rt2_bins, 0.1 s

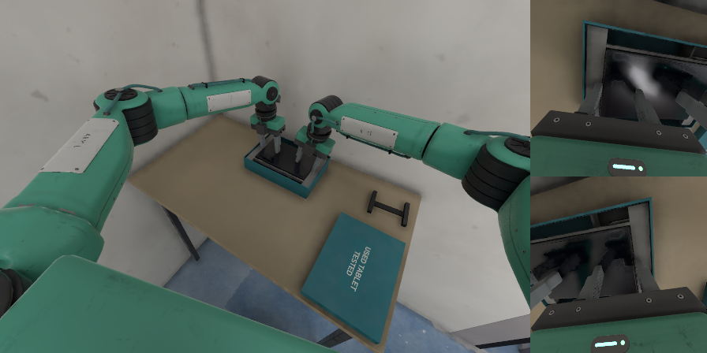R 690 50 867, 4 12 -99, -30 -94 -13, 52. L 732 190 868, -5 -13 -99, -30 -95 13, 53. Base. Head 17 48. Camera 133 24 1401, 64 20 -75, 29 -96 0

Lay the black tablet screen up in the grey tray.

0 128 128 128 128 128 128 141 128 128 128 128 128 128 138 128 128 128 128 128
